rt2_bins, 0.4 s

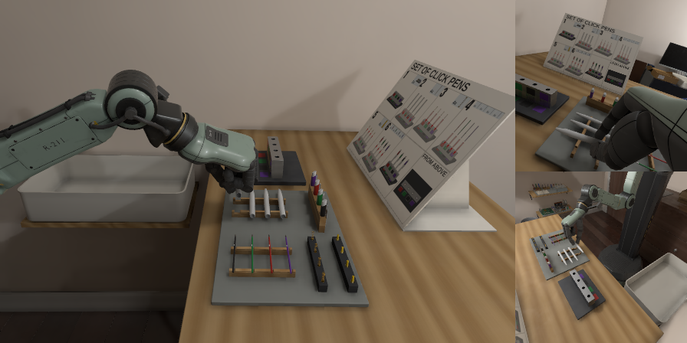R 647 39 894, 20 31 -93, 97 -19 14, 0, tips 20 44 149, 22 70 150, 8 52 82, -14 50 73. Camera 544 -578 1225, 20 88 -43, 98 -21 3

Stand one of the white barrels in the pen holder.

0 140 145 139 89 113 153 255 128 128 128 128 128 128 128 128 128 128 128 128
